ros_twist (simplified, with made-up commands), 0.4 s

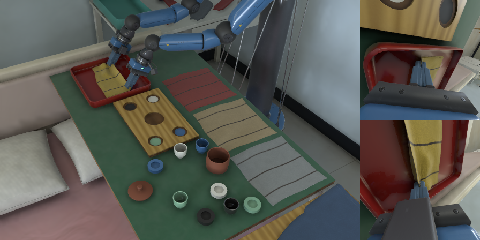R 706 -187 25, 58 2 -82, 82 3 58, 4. L 698 17 25, 58 1 -82, 82 3 58, 3. Base. Camera 1183 1352 1097, -36 -64 -67, -88 48 2

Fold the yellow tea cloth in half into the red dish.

right_twist: {linear: {x: -0.033, y: 0.003, z: 0.003}, angular: {x: 0.00, y: 0.00, z: 0.00}}
right_gripper: {position: 0.006}
left_twist: {linear: {x: -0.033, y: 0.002, z: 0.000}, angular: {x: 0.00, y: 0.00, z: 0.00}}
left_gripper: {position: 0.004}
cmd_vel: {linear: {x: 0.000, y: 0.000}, angular: {z: 0.000}}
